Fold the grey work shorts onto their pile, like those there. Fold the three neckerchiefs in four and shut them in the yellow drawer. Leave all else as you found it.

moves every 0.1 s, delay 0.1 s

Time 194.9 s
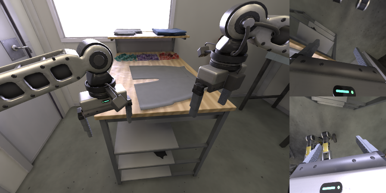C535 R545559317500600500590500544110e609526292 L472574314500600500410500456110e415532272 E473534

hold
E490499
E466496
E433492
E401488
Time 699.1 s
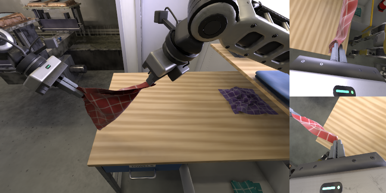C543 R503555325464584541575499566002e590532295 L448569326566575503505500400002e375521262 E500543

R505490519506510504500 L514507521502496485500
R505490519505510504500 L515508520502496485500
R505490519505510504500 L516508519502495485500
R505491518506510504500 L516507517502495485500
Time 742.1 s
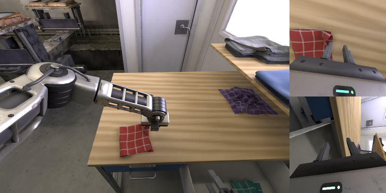C544 R560639281495545589498411545055e619568231 L509628332501596528600500496033e445542305 E500543

L497491496
hold
hold
hold
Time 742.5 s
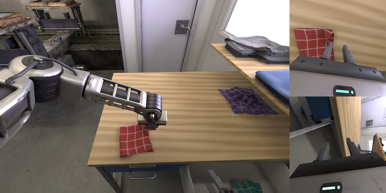C544 R560639281495545589498411545055e619568231 L507624330505596528600497494033e440539305 E500543

L494501498499498501497
L488501495498494501491
L480503495498490501500
L475505496497487501494
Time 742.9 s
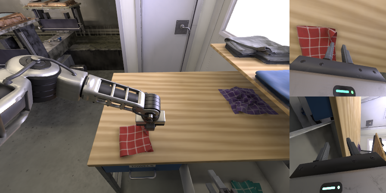C544 R560639281495545589498411545055e619568231 L504624328502596527600498500024e439539305 E500543

L473507497497486501500
L473509500497486500496e484501498
L472512505498486499500
L472515511499486497500
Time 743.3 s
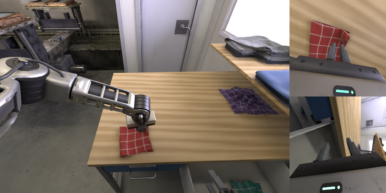C543 R560638281495545589498411545055e619567231 L492627328497597523598499520014e432540304 E500543

L479520510500488496500
L487523507501491496500
L495521503501495497500
L499517501501498498497
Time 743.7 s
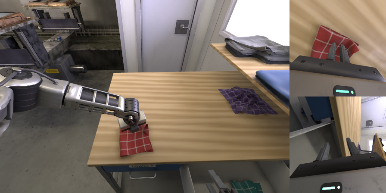C544 R560638281495545589498411545055e619567231 L485636332499597522593493536014e426545302 E500543

L500510500
hold
hold
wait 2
L504500501500500499514
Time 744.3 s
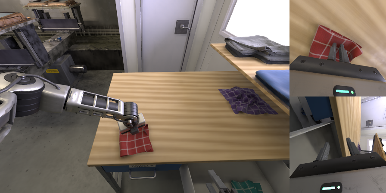C544 R561638281495545589498411545055e619567231 L485639332500597523593492536011e426548302 E500543

L507499503501500498527
L508499503501500498500
L506500503501500498508
L506500503500500499500
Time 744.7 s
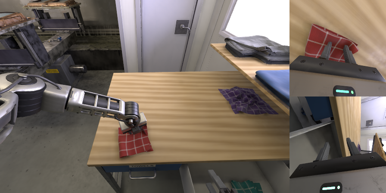C544 R560638281495545589498411545055e619567231 L487639333501597524593490536038e427548302 E500543

L505501502499500501506
L505501502499500502500
L504501502499500502507
L504500501499500502500
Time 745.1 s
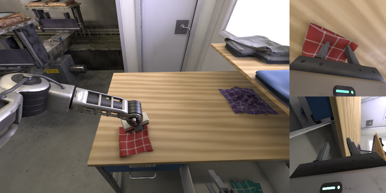C543 R560638281495545589498411545055e619567231 L489639334501597523593491536052e429549302 E500543

L503500501499500502506
L504501502500500502500
L503501502500500502500
hold
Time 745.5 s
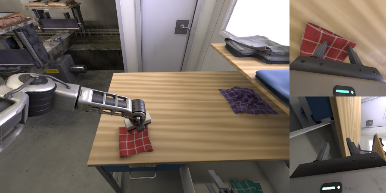C544 R560638281495545589498411545055e619567231 L491639334498598522593494536066e432549303 E500543

hold
hold
L498493497500503502496
L495487493500506503490
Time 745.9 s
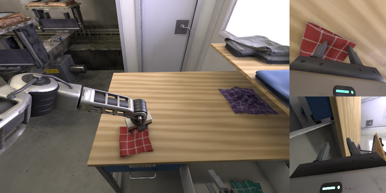C544 R560638281495545589498411545055e619567231 L491639334496598522593496536064e433548303 E500543

L492487486501510503489e491483502
L490492480501513503484e487486500
L490498479502513503500e488493499
L492505481502511502500e490500498
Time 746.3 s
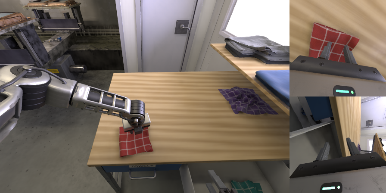C544 R561639281495545589498411545055e619568231 L488635329495597523597499523040e430544303 E500543

L495512488501507501500e495505498
L498516495e502508499
L500511500500500500500
L501504500
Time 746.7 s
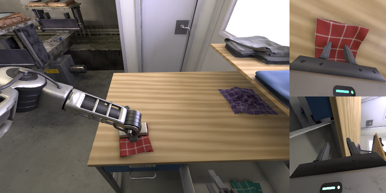C543 R561639281495545589498411545055e619568231 L485639324496597526599501512040e428545303 E500543

hold
hold
hold
L503500501501502500500
L506500502501504500500
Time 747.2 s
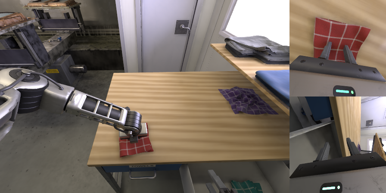C544 R561639281495545589498411545055e619567231 L486639324496596526599500512040e428546303 E500543

L510500503501507500500
L513501504501509500500
L517501505502511500500
L520500504502512499500
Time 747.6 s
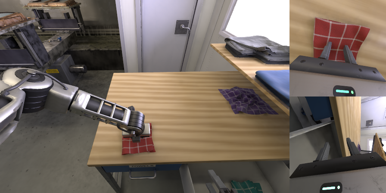C543 R561639281495545589498411545055e619567231 L490639325499596528600500501039e431546303 E500543

L520500504502513499500
L520501504502514500500
L519501504502513500500
L520500504502513500500
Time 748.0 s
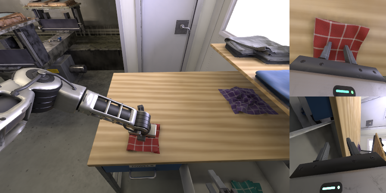C543 R561639281495545589498411545055e619567231 L499639327505595530598500482039e436546304 E500543

L520501503502513499500e513498501
L520501502502513499500
L519501501502513499500
L519501501502513499500
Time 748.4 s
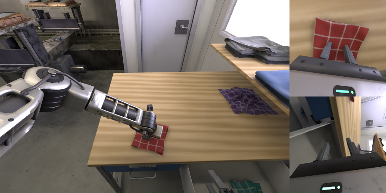C543 R561639281495545589498411545055e619568231 L507639328512594532593500463039e441546304 E500543

L519501500502514499500
L519501500502513499500
L519501499501513498500
L518501499501513498500
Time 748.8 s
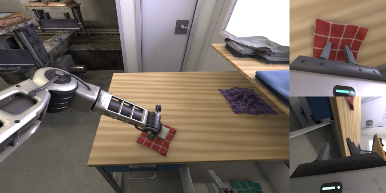C543 R560639281495545589498411545055e619568231 L516639328521593531583500444039e446547304 E500543

L518501498502513498500
L518501497502513498500
L518501497501514499500
L518501497501513499500e511499499
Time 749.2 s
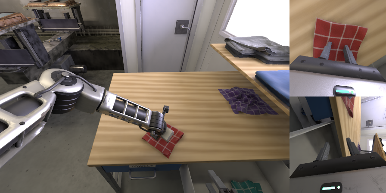C543 R560639281495545589498411545055e619568231 L523639327528592529572500430040e449547304 E500543

L518501497502513498500e511499499
L519501497502513498500
L520501496501513498500e507507497
L520501495501513498500e506512497
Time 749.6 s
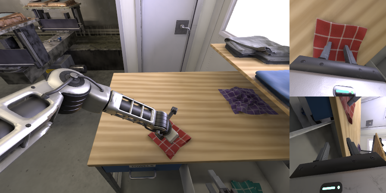C543 R561639281495545589498411545055e619568231 L531639326535590525557500418039e453547303 E500543

L520501495501513498500e508510497
L521501495501513498500
L523501493501513498500
L524501490501514498500
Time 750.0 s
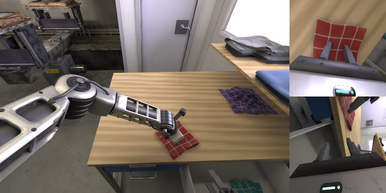C543 R560638281495545589498411545055e619567231 L540639323542589519540500408039e457550302 E500543

L525502487500514497500e511513493
L526502485500513497500e511517492
L526502482500513497500e512516491
L527502481500513498500e515514490
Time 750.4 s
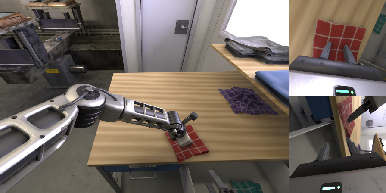C543 R561639281495545589498411545055e619567231 L550639318548587511521500402039e462555299 E500543

L525502482500512498500
L522502483500510498500
L517502486500507499500
L512502490500505499500
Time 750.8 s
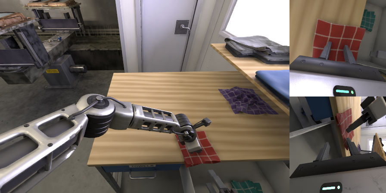C543 R561639281495545589498411545055e619567231 L560639311552585503505500400039e468559295 E500543

L506502495500503499500
hold
hold
hold
R501501507 L499495501
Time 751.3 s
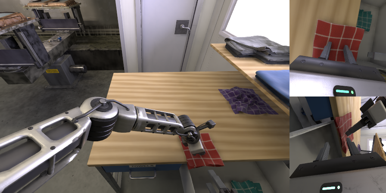C543 R561639281495545589498411545055e619567231 L562639309553585501501501400039e470560294 E500543

R501502514500500500497 L497487503500499500500
R501503519 L493479507500498498500
R500503519 L486475509500498497500
R499502517 L476474511500497495500
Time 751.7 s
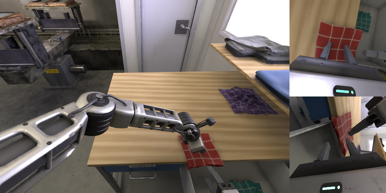C544 R561639286495545589498411545052e618568232 L561634310554584502502501400040e467557296 E500543

R499502514 L468475513500496493500
R500501511 L461476513500495493500
R500501508500500500497e499501506 L458478513500495493497
R500501507e499501506 L458479512501495493500
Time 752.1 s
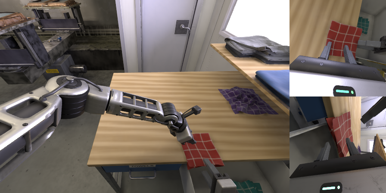C544 R561640292495545589498411545052e618569234 L548623316561579506508501400040e450549303 E500543

R500501507 L460479511502494492500
R500501506 L460479510502493492500
R500500506 L459480510501493492500e451494490
R500500506 L459481509501494492500
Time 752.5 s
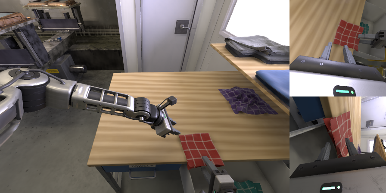C544 R561640295495545589498411545049e618569236 L531614321569572513517502402037e427546303 E500543

R500501505500500500497 L459481509502494492497
R500501504500500500497 L458482509502494492500
R499500503 L458483509502494492500
L458483509502493492500e460491475
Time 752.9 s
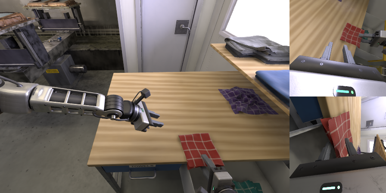C544 R561641297495545589497411545046e617569237 L513606325575563522527501404034e407544295 E500543

R500500500500500500493 L457484508503493491500e464489474
L457485508503494491500e467484474
R500500500500500500496 L457486508503494492497e473479476
R500499500 L456486508504493492500e479471480
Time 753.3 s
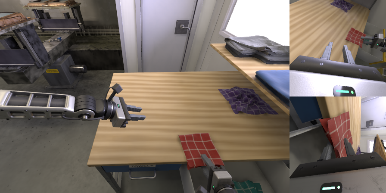C543 R561641297495545589498411545039e617569237 L494598329580552531536501407034e391539284 E500543

R500499499500500500497 L456486508504493492500e484472481
L460488507503494492500e484480480
R500500498 L466491505503495493500e485493479
L474493504502497495500e488501482
